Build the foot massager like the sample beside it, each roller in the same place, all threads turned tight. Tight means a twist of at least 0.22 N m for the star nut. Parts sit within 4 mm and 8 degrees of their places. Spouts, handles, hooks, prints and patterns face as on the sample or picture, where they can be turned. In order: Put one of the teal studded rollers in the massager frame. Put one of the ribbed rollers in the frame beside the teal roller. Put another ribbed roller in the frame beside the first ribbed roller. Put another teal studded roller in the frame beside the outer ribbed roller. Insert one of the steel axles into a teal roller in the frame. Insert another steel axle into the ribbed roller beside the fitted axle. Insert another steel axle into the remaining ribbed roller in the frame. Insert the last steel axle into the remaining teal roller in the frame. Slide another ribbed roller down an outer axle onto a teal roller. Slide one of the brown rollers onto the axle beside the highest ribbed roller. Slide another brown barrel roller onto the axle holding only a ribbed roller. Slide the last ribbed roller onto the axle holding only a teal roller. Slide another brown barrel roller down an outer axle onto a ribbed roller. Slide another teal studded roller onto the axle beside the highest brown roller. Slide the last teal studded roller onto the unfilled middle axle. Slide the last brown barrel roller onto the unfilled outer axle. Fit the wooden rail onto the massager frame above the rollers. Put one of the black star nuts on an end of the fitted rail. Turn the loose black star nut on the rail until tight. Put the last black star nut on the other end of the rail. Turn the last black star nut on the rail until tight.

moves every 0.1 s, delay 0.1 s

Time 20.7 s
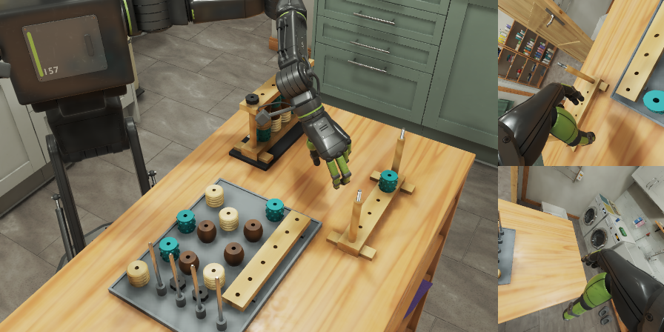C541 R393650403499600501534501406096t515488623i521606624m504606625r487607622l472604602e323642448 L538704476517598511451499587067t515494625i524413626m506413625r490460566l479461560e519642568

L449503488497512507500e500499493
L449505489497512507500e500499491
L449505488497512506500e500499487
L449507488497512506500e500500485
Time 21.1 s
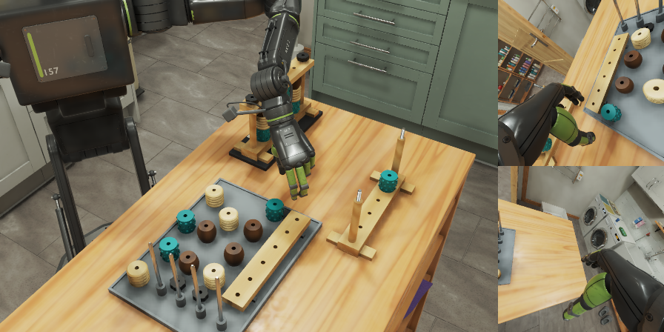C541 R393650403499600501534501406096t515488623i521606624m504606625r487607622l472604602e323642448 L519706471510599505466499594067t515494625i524413626m506413625r490460566l479461560e519642566

L451507488497511506500e500500484
L453508489498509506500e499500480
L456507490498507504500e499500479
L463507492499505503500e498501479
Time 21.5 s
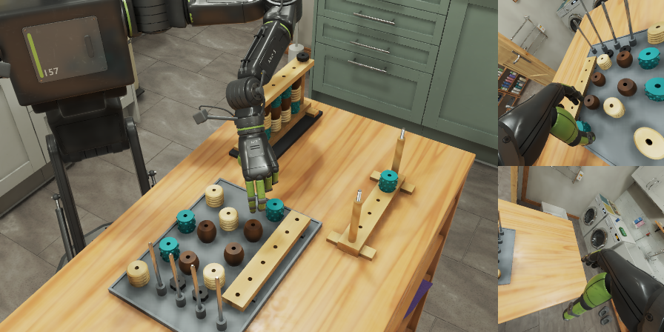C541 R393650402499600501534501406096t515488623i521606624m504606625r487607622l472604602e324642448 L498710465502600500480500598067t515494625i524413626m506413625r490460566l479461560e519642559

L471505494e498500481
L480504497
L488501498499500500500
L494501499
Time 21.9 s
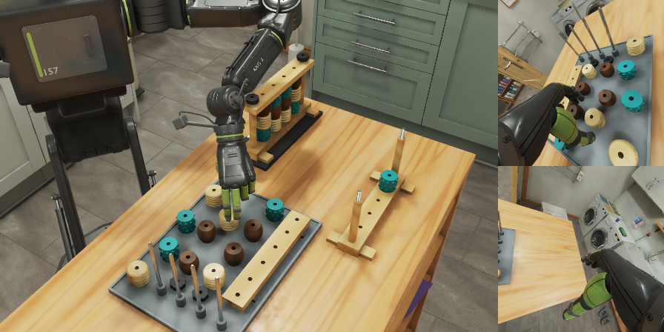C541 R393650402499600501535501406096t515488623i521606624m504606625r487607622l472604602e323642448 L487713462500600499483501599067t515494625i524413626m506413625r490460566l479461560e519642551

hold
hold
hold
L500501501t500496500i500503500m500505500
L500505501
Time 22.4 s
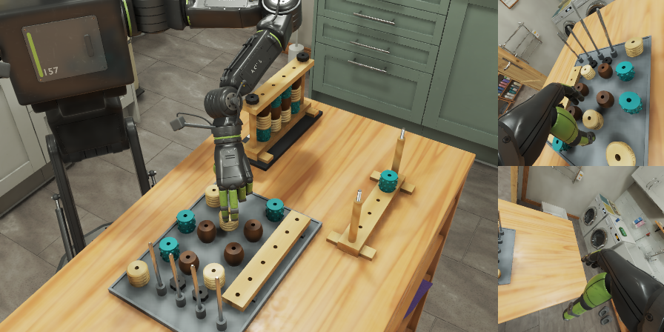C541 R393650403499600501534501406096t515488623i521606624m504606625r487607622l472604602e323642448 L486713462500600499483501599066t515494625i524413626m506413625r490460566l479461560e519642551

L500511502t500496500m500505500
L500516501t500496500i500503500m500505500
L499519501t500496500m500505500
L499518501i500504500m500505500
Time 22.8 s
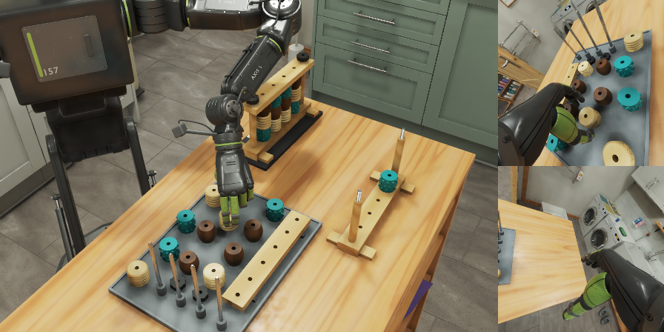C541 R393650403499600501534501406096t515488623i521606624m504606625r487607622l472604602e323642448 L487719462500600499483501599056t515489625i524417626m506420625r490460566l479461560e519644550

L499513501t500496500i500504500m500505500
L499508500t500496500i500504500m500505500
Lt500496500i500505500m500505500
L499500501t500496500i500506500m500505500
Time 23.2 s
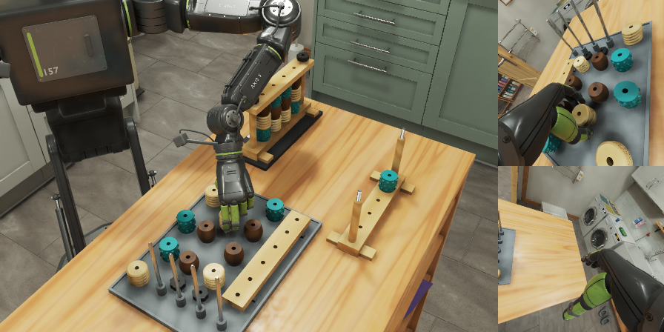C541 R393650403499600501534501406096t515488623i521606624m504606625r487607622l472604602e323642448 L487724462500600499483501599046t515484625i524421626m506426625r490460566l479461560e518647549

Lt500496500i500506500m500505500
Lt500496500i500507500m500505500
Lt499500500i500507500m500500499
L499498501500499500500i500507499m500500499
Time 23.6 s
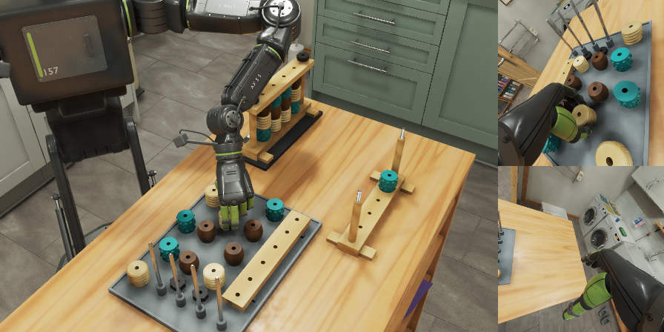C541 R393650403499600501534501406096t515488623i521606624m504606625r487607622l472604602e323642448 L487724462500600499483501599037t516482625i524429626m506430626r490460566l479461560e518647549

Lt500497499i500503499m500502499
L499495500t501490498i499503499m500505499r500499499l500499499
L499490501t502485498i499504499m500506499r500500497l500500497
L500482501i499506499m500506499l501500497
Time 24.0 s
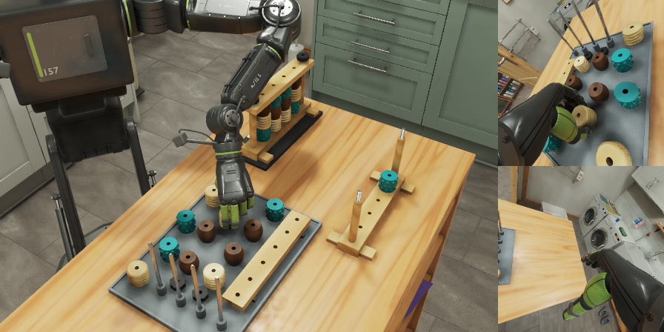C541 R393650402499600501534501406096t515488623i521606624m504606625r487607622l472604602e323642448 L487723462500600499483501598035t515481624i524431626m506431625r490460565l479461559e518646549

L503475502t501487498r500500497l501500497e500487505
L511471503m500507498r500500497l501500497
L520471504i499507498r500500497
L532476507500498500500t501487497r500500497l500500498
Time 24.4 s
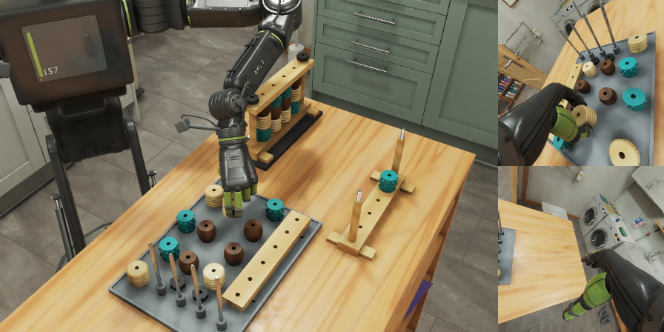C541 R392650402499600501534501406096t515488623i521606624m504606625r487607622l472604602e323642448 L491712463500600499483501598035t516481625i524431626m506431626r491460561l480461555e519642554

L542481508500496500500r500500497l500500498
L548488509500496500500t501486497l500499498
L550493509500496500500r499499498l500499498
L550497510500496499500
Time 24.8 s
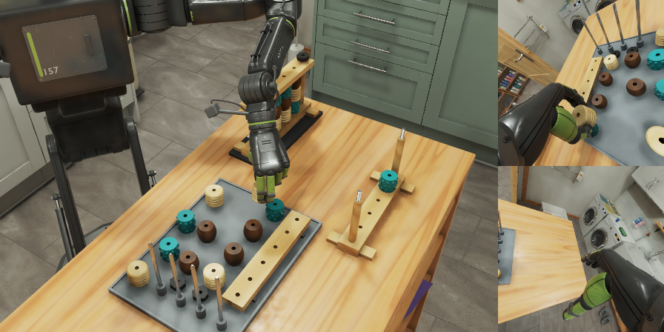C541 R393650403499600501534501406096t515488623i521606624m504606625r487607622l472604602e323642448 L511706467500600499477501597035t516481624i524432625m506431625r490460558l479460552e520642565

L550499509500496499500
L550500509500495500500m500508498r500499499l500499499
L550501509500495500500
L550501509500496499500
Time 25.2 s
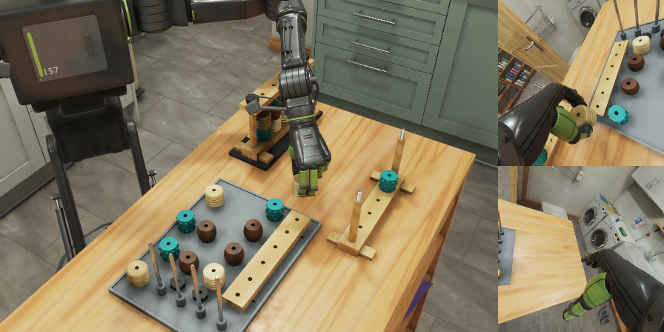C541 R393650403499600501534501406096t515488623i521606624m504606625r487607622l472604602e323642448 L533707471500600499470501596035t516481624i524432625m507431626r490459557l478459551e519643569

Re502500500 L550501509500496499500m499507497r500498499l500499499e500498495
L549501508500496499500
L549500507500496499500
L547501508500496500500
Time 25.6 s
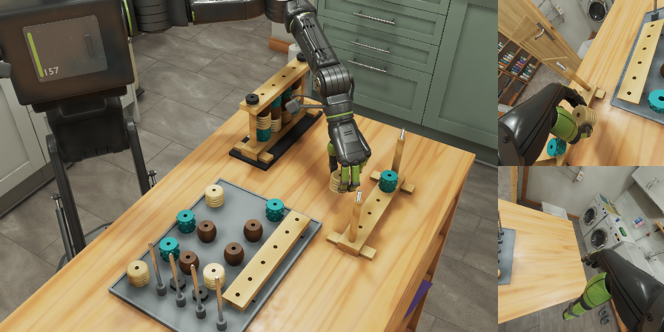C541 R393650403499600501534501406096t515488623i521606624m504606625r487607622l472604602e323642448 L555708475500600499465501594034t516481624i524432625m506431625r490457556l478458550e519643566

L543500507500497499500
L536499506500498499500
L528498504
L518498503
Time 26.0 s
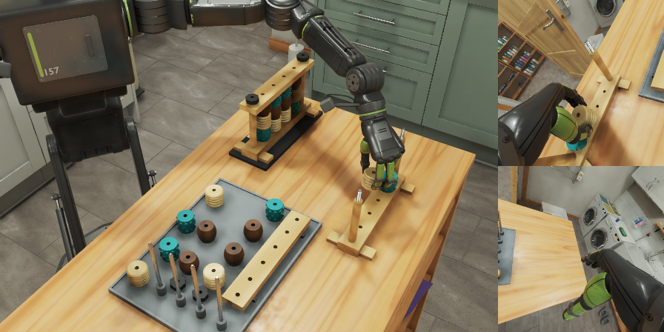C541 R393650403499600501534501406096t515488623i521606624m504606625r487607622l472604602e323642448 L570709477500600499462500592034t516481624i524432625m506431625r490457556l478458550e520645561

L510498502
hold
L500498501
hold
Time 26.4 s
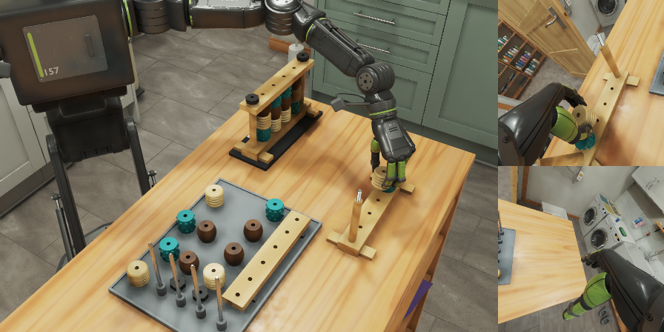C541 R393650403499600501534501406096t515488623i521606624m504606625r487607622l472604602e323642448 L575709477500600499462501592034t516481624i524432625m506431625r490457556l478458550e519646558

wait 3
L498498501
hold
L498498501
hold
hold
L498501501500500499500
L497505500501500498500
L497513500502500497500t500486498m500508497
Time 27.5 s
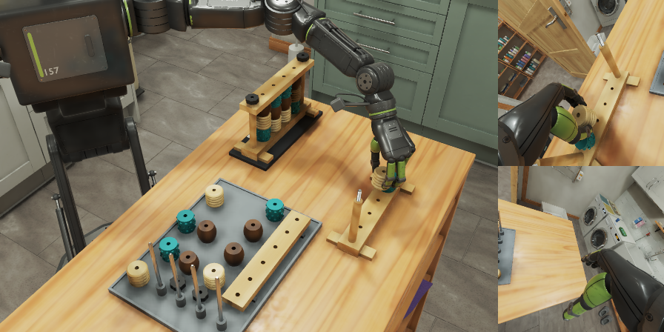C541 R393650403499600501534501406096t515488623i521606624m504606625r487607622l472604602e323642448 L574709477501600499462501592034t516481624i524432625m506431625r490457556l478458550e519646558

L496518499503500496500e500502492
L497519499502500497500e500503490
L498515499
L498512501
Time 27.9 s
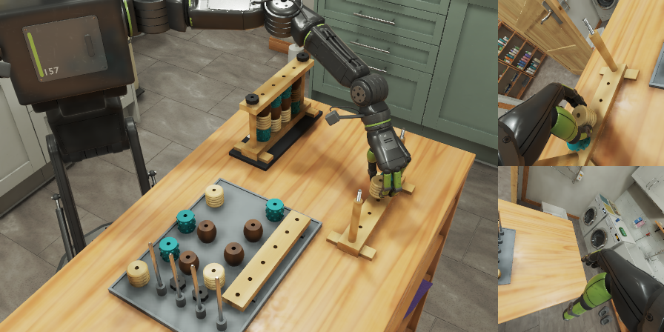C541 R393650403499600501534501406096t515488623i521606624m504606625r487607622l472604602e323642448 L574716477505600503462499592035t515481624i524432625m506432625r490457556l478458550e519647556

L499507501
hold
L498499501
hold
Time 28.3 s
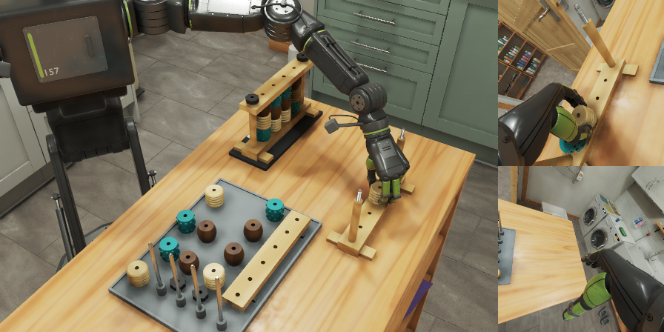C541 R393650403499600501534501406096t515488623i521606624m504606625r487607622l472604602e323642448 L574721477505600503462500592035t515481624i524432625m506432625r490457556l478458550e519649555

hold
Lt500489498i500504499m500506498
Lt500496500i500501500m500502500
L499497501t500501500i500499500m500499500
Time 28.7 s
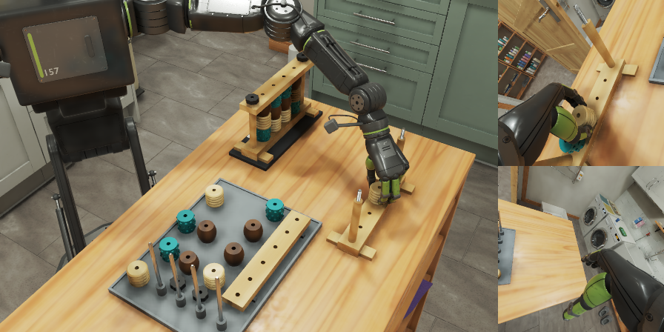C541 R393650403499600501534501406096t515488623i521606624m504606625r487607622l472604602e323642448 L574721477505600503462500592035t515481624i524432625m506432625r490457556l478458550e519649555

L499496501t500503500i500497500m500497500
L499494501t500505500i500495500m500495500
L498491501t500515499i500482500m500482500r500500503l500502504
L498483500t500510500m500484500r500501504l500501503
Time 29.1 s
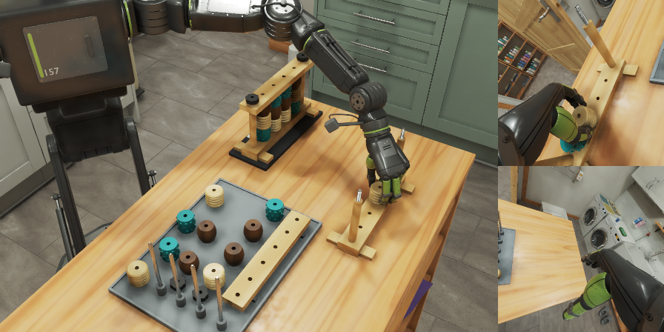C541 R393650403499600501534501406096t515488623i521606624m504606625r487607622l472604602e323642448 L574720477505600503462500592041t515485625i524429625m506428625r490457556l478458550e519648555

L497477501r500502507l501502505
L490475501500501500500r500501504l500501502
L482477502t500499500r500499503l500500502
L470480503500503500500r500500502l500500502
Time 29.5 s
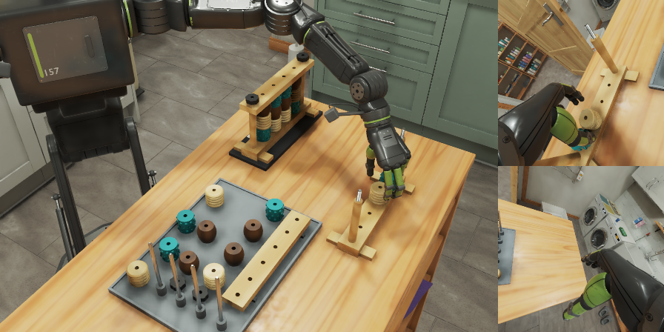C541 R393650403499600501534501406096t515488623i521606624m504606625r487607622l472604602e323642448 L573712477505600502462500593067t515495625i524413625m506413625r490459562l478460555e519645558

L459483503500506500500
L452487504500508501500
L449491504500510501500r500501502l500500502
L447495504500511502500
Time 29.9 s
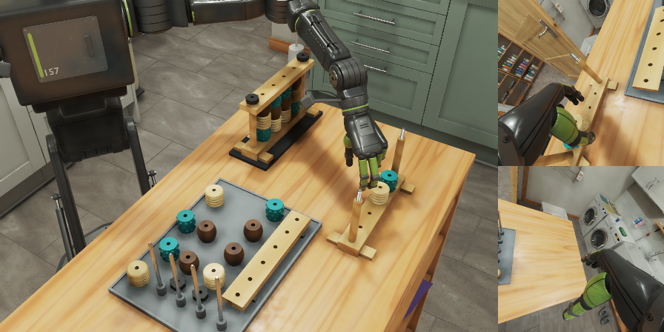C541 R393650403499600501534501406096t515488623i521606624m504606625r487607622l472604602e323642448 L557705478506600502469500595067t515494624i524413625m506412625r490459564l478460557e519643569

L447497503500512502500
L447499504500512502500l501501501
L447501504500511502500
L447502504499511502500
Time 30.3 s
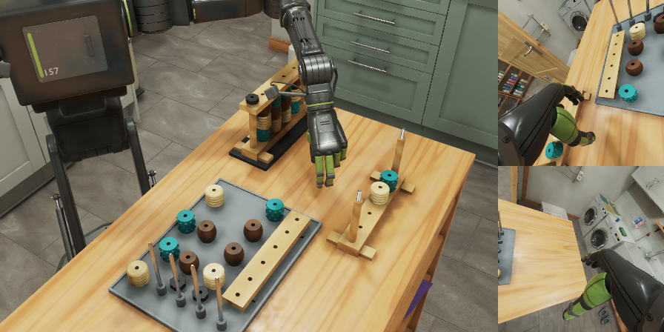C541 R393650403499600501534501406096t515488623i521606624m504606625r487607622l472604602e323642448 L535704479504600501486500599067t515494624i524413625m506412625r490460566l478461559e518645576

L447503504499512501500e498499503
L447504504500512501500e499498499
L447505503500511502500e500499496
L448507503500511502500e500500493
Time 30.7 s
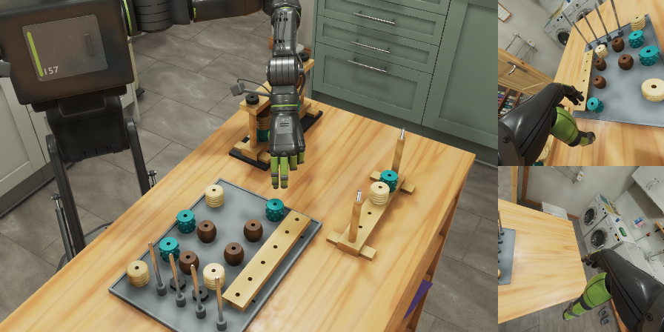C541 R393650403499600500535501406096t515488623i521606624m504606625r487607622l472604602e323642448 L513706480503600500503500600067t515494624i524413625m506412625r490460566l479461560e518645579

L448507503500511501500e501499490
L451508504500509501500e501497487
L455508504500507501500
L462506503499505501500
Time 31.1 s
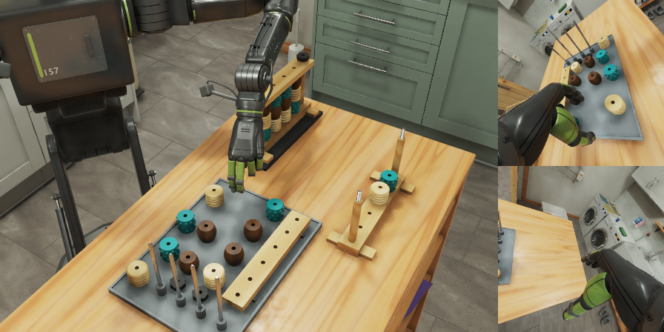C541 R393650403499600501534501406096t515488623i521606624m504606625r487607622l472604602e324642448 L491710481501600500518500598067t515494624i524413625m506412625r490460566l479461560e519645575

L470506502
L480504502
L487502501
L494500501
